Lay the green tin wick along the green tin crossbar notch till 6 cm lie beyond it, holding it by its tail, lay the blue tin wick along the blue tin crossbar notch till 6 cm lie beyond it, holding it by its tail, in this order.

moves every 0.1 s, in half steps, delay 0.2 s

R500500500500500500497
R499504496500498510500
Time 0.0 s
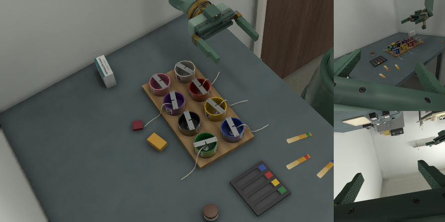C556 R521703428556506418582504557110e499628480 L623701396400507500503543590110e692653451

R498512487502494525497
R495516481502492535500
R494518479503492539497
R493518480503492539500
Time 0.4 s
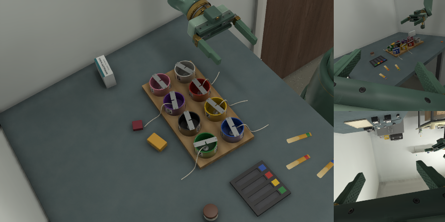C556 R520705425557515420579516559104e496625480 L623701396400507500503543590110e691653451

R491516480503492539497
R491518480505492538500
R492518478505492538497
R492518478505492538500
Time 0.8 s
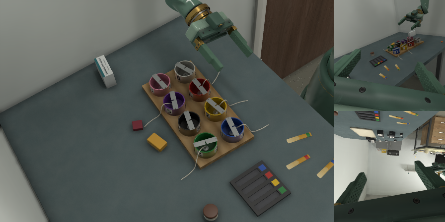C556 R519709421555533423568535564098e493620479 L623701396400507500503543590110e691653451

R490518476507494540497
R490518476507494538500
R490518478507492538496
R488518475509492538500
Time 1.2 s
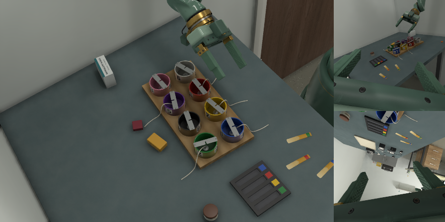C556 R517713416547551428552549569092e490616479 L623701396400507500503543590110e691653451

R487518473509492538497
R487518473510492536500
R486518475511492537496
R485518473513492537500
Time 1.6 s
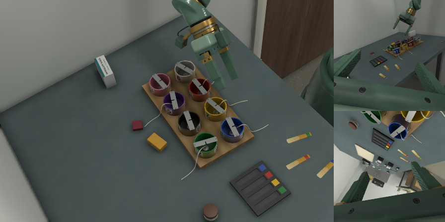C556 R515717411536567434533556576085e490615478 L623701396400507500503543590110e691653451

R483520472513492537496
R483520470514492535500
R481518470516490535496
R480518468518488534500
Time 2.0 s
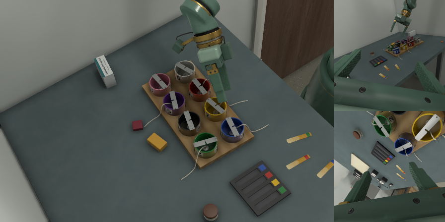C556 R512721405520580443513555582077e492618477 L623701396400507500503543590110e691653451

R478518467520488532496
R476516465521486530500
R478516465521484528496
R478514465522480526500
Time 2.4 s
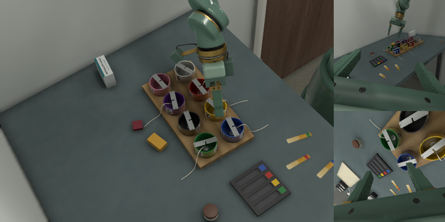C556 R507725398506590456493544589069e494622470 L623701396400507500503543590110e692653451

R476514467524478525496
R474512467525478521500
R476512467525476517496
R476510467524474515500
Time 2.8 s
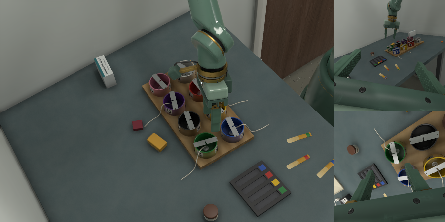C556 R502729391495596472472526592061e498623456 L623701396400507500503543590110e691653451

R476508467524472513497
R475508471525470509500
R476508473524470504500
R483504481518476503500
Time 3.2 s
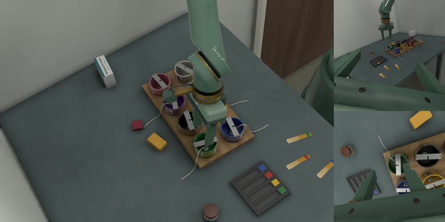C556 R497731384491599487452507587054e506625442 L623701396400507500503543590110e691653451

hold
hold
hold
hold
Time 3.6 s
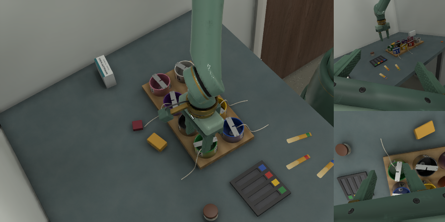C556 R495731381491599494442500582054e512627436 L623701396400507500503543590110e691653451

L500498500
R500498498
Re489502504 Le505508505
Re482504507 Le507512507
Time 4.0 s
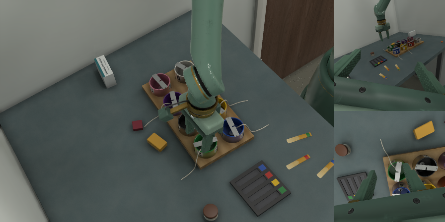C556 R495731381491599494442500582054e512627436 L623701396400507500503543590110e692653451

Re478506510 Le508516510
Re476506510 Le508518512
Re474508509 Le510522514
R500498500e473508511 Le512524514
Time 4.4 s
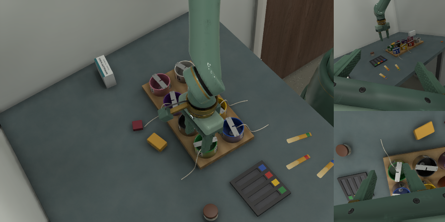C556 R495731381491599494442500582054e508628438 L623701396400507500503543590110e693656453

R500498498e473510511 Le512526512
R500498498500500498500e473512511 Le514528513
Re473512511 Le514530513
Re473514513 Le514532513
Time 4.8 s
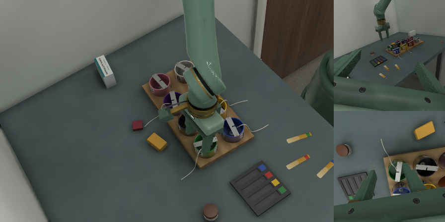C556 R495731381491599494442500582054e502630440 L623701396400507500503543590110e696662456

Re473516513 Le516534513
Re473518511 Le516536513
Re475518512 Le516536511
R500500498e477518512 Le515534509
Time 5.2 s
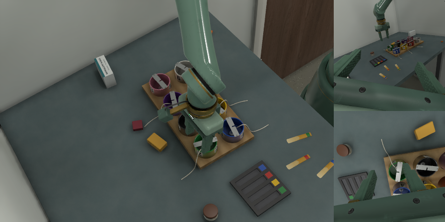C556 R495731381491599494442500582054e497633443 L623701396400507500503543590110e699669458

Re480520510 Le515534509
Re480520510 Le515534507
Re482520511 Le515534507
Re482520511 Le513534505
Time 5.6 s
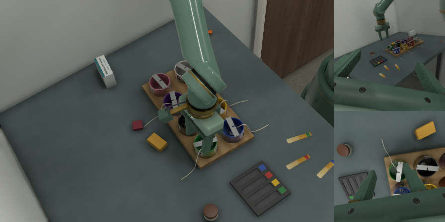C556 R495731381491599494442500582054e492638445 L623701396400507500503543590110e702676460

Re484520509 Le513534505
Re484520509 L502500500e514534503
Re484522509 Le514534503
R502500498e486522510 L500500500e512534502
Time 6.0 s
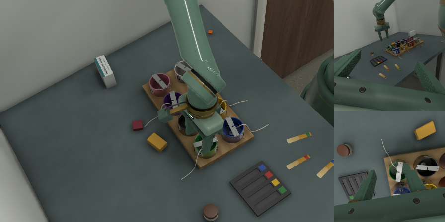C556 R494731381491599494442500582054e489642448 L623701396400507500503543590110e705683461

Re486522508 Le512534500
Re486522508 L500500500e512534500
Re488520508 L500500500500500500500e510528500
Re491516506 L500500500e508522499
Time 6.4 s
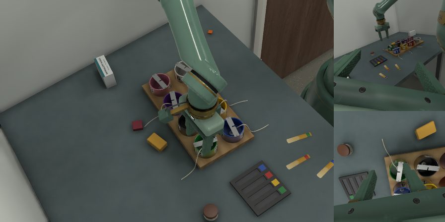C556 R495731381491599494442500581054e486647449 L623701396400507500503543590110e708691461

Re493512505 Le506518499
R500502500e493512503 Le504516499
Re495510503 Le504514499
hold
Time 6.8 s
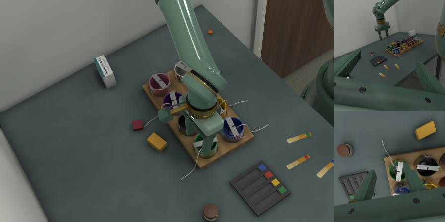C556 R495731381491599494442500581054e484650450 L623701396400507500503543590110e709695460

R500500500500502500500
hold
hold
hold
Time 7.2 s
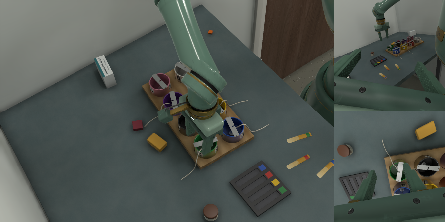C556 R494731381491599494443500582054e484650450 L623701396400507500503543590110e710696460

R493518495500500498493
R483538485501500496481
R474554477503498494500
R471564472505498495488
R469566472505500495500
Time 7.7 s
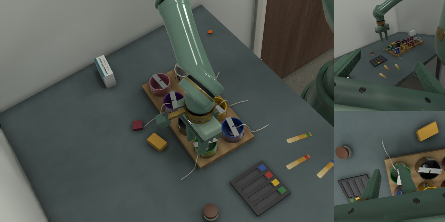C556 R492736379493600495443500582035e486654447 L623701396400507500503543590110e710696460

R470564474503500494494
R475556479503500496500
R484548485503500496500
R491538492
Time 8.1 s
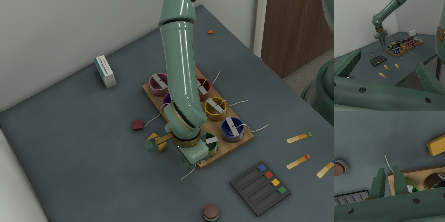C556 R486750373498600498442500582017e494662437 L623701396400507500503543590110e710696460

R496530497500500498500
R498520500
R500512500500500500497
R500508500500500500497
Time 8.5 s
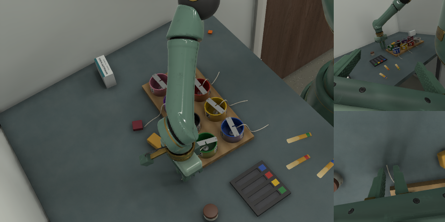C556 R484758371500600500442500582017e499667432 L623701396400507500503543590110e710696460

R500506500
R500504500
hold
hold
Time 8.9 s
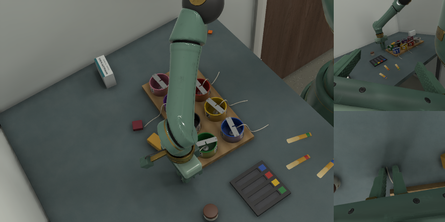C556 R484759371500600500442500582014e500667432 L624701396400507500503543590110e710696460

hold
R500502500500500500497
hold
R500502500500500502497
hold
R500502502500500500497
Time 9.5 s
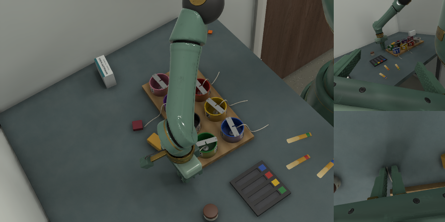C556 R484759371501600500442501582007e500667432 L623701396400507500503543590110e710696460

hold
R500498502500500502500
R502480500497500507500
R504456501492500513500 L500500502
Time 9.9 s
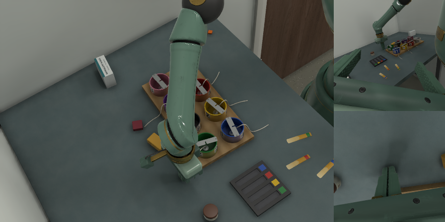C556 R484759371500600500442501582001e499667432 L623701396400507500503543590110e710696460

R508436501487500518500
R512428502484500519500
R520426504484500521500
R527428507483500523500
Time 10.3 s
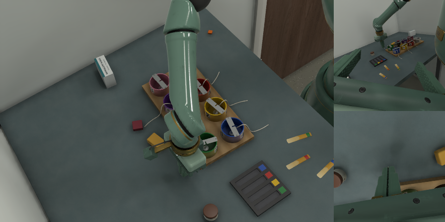C556 R485749371490599492442500582001e491660441 L623701396400507500503543590110e710696460

R539434511483500525500e476470528
R546438513483500525500e482474521
R544450512483500523500
R537462509486500522500
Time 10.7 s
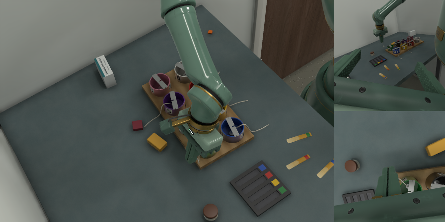C556 R492735374472594480442500582001e485653448 L623701396400507501503543590110e710696460

R527474507491500515500
R517480505
R509482504
R506482503
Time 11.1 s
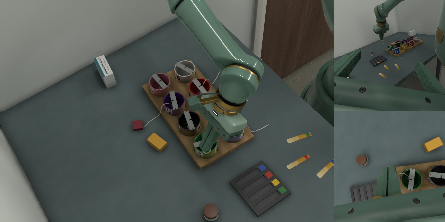C556 R499727376461588472442500582001e485652449 L623701396400507501503543590110e710696460

R504488501
hold
hold
R495492517
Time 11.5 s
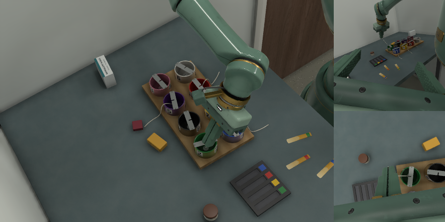C556 R500724376461588472442500582001e484652449 L623701396400507500503543590110e710696460

R489486535
R487486546
R487488550
R485496556
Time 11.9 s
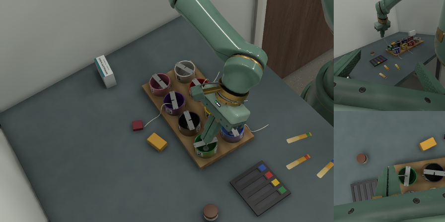C556 R498723381461588472442500581001e482650455 L623701396400507500503543590110e710696460

R484504564
R484516574500500502500
R487530579
R492546574
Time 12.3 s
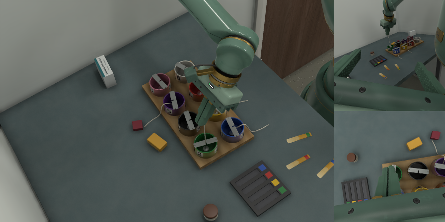C556 R495722393461588472442500582001e480647467 L623701396400507500503543590110e710696460

R499556561
R504560545
R504556531
R503550519
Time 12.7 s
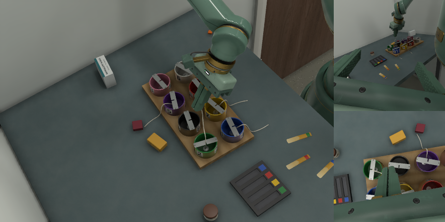C556 R494733407460587472442500582001e480648474 L623701396400507500503543590110e710696460

R502542511e503514486
R503524505
hold
R500500502
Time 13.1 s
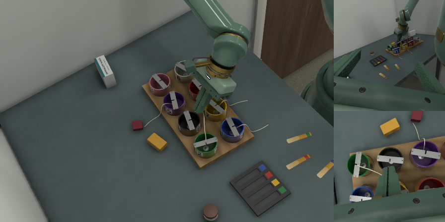C556 R495743411460587472443500582001e481651472 L623701396400507500503543590110e710696460

hold
R500500500500500500517
hold
hold
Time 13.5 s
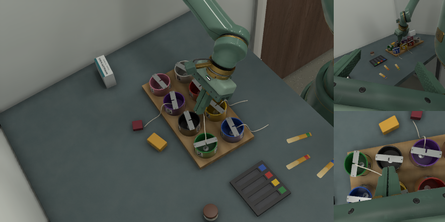C556 R495743411460587472443500582001e481651472 L623701396400507500503543590110e710696460

R500498500
hold
hold
hold
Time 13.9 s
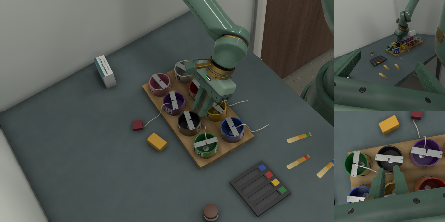C556 R495743411460587472443500582018e481651472 L623701396400507500503543590110e710696460

hold
hold
hold
hold
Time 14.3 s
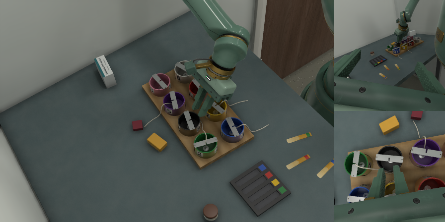C556 R495743411460587472443500582018e481651472 L623701396400507500503543590110e710696460

hold
R514484499502498498507
R531468498503496496514
R554466496503496494500
R572476495505496495508
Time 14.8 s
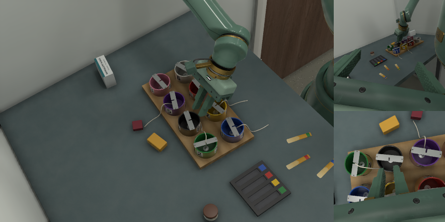C556 R497741411461588472442500581032e481650472 L623701396400507500503543590110e710696460

R589488492510492492500
R597498492510490488507
R599504492511490486500e515528442
R599508494511490486505
